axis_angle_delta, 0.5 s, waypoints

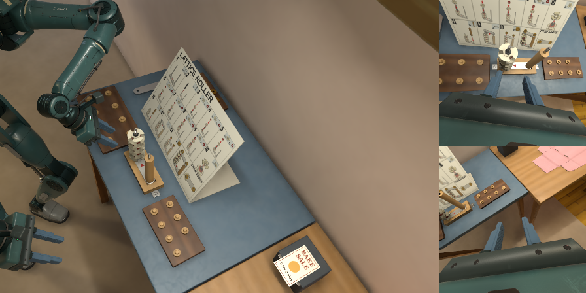R 540 -256 217, 61 35 -71, 50 -87 0, 39. L 462 104 178, 48 39 -79, 63 -77 1, 44. Base. Camera 904 -462 1131, -12 58 -81, 92 37 13

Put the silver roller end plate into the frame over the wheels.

right position: 0.0 0.0 0.0; rotation: -0.85 -0.32 -0.41 0.1
left position: -5.5 9.0 4.2; rotation: -0.61 0.72 0.33 12.2
base: 0.0 0.0 0.0
